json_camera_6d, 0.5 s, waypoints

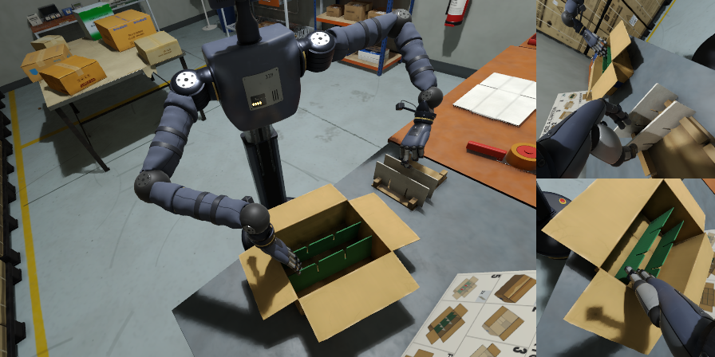R -9 257 785, -34 82 46, 89 11 45, 30, tips 56 104 75, 26 143 97, 5 153 102, -17 145 98, -40 123 85. L 520 -62 974, 33 81 49, 77 -53 35, 34, tips 15 -22 125, 23 -71 126, 6 -71 125, -10 -40 66, -21 -39 60. Base. Camera 862, -15 -69 -71
{"right": {"position": [-0.009, 0.257, 0.785], "rotation": [-0.318, -0.564, 0.762, 0.886, 0.109, 0.450], "gripper": 0.030, "thumb": [0.056, 0.104, 0.075], "index": [0.026, 0.143, 0.097], "middle": [0.005, 0.153, 0.102], "ring": [-0.017, 0.145, 0.098], "little": [-0.040, 0.123, 0.085]}, "left": {"position": [0.520, -0.062, 0.974], "rotation": [-0.537, -0.263, 0.801, 0.775, -0.528, 0.347], "gripper": 0.034, "thumb": [0.015, -0.022, 0.125], "index": [0.023, -0.071, 0.126], "middle": [0.006, -0.071, 0.125], "ring": [-0.010, -0.040, 0.066], "little": [-0.021, -0.039, 0.060]}, "base": [0.000, 0.000, 0.000]}

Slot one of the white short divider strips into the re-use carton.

{"right": {"position": [-0.010, 0.257, 0.785], "rotation": [-0.318, -0.564, 0.762, 0.886, 0.109, 0.450], "gripper": 0.030, "thumb": [0.055, 0.104, 0.075], "index": [0.026, 0.143, 0.097], "middle": [0.005, 0.153, 0.101], "ring": [-0.017, 0.145, 0.098], "little": [-0.040, 0.123, 0.085]}, "left": {"position": [0.524, -0.054, 0.985], "rotation": [-0.534, -0.265, 0.803, 0.777, -0.529, 0.342], "gripper": 0.028, "thumb": [0.015, -0.027, 0.125], "index": [0.023, -0.065, 0.126], "middle": [0.006, -0.066, 0.125], "ring": [-0.010, -0.040, 0.066], "little": [-0.021, -0.039, 0.060]}, "base": [0.000, 0.000, 0.000]}
